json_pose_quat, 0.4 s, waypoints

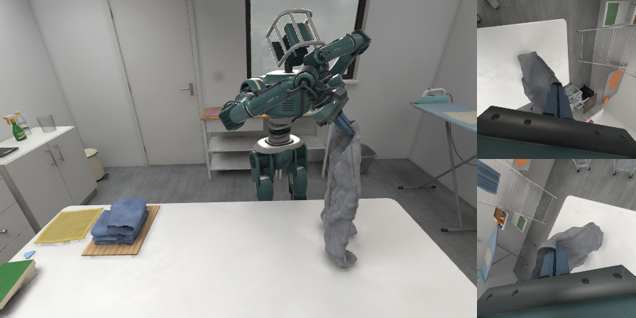R 589 -156 531, 38 57 -73, 30 -82 -48, 2. L 419 -36 534, 38 35 -86, 64 57 51, 2. Base. Camera 1082 -734 803, -82 34 -46, 40 91 -4
{"right": {"position": [0.589, -0.156, 0.531], "rotation": [0.283, -0.926, -0.092, -0.231], "gripper": 0.002}, "left": {"position": [0.419, -0.036, 0.534], "rotation": [0.105, 0.393, 0.880, 0.246], "gripper": 0.002}, "base": [0.000, 0.000, 0.000]}

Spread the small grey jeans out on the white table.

{"right": {"position": [0.571, -0.197, 0.478], "rotation": [0.280, -0.928, -0.091, -0.227], "gripper": 0.001}, "left": {"position": [0.400, -0.078, 0.481], "rotation": [0.086, 0.398, 0.890, 0.205], "gripper": 0.000}}
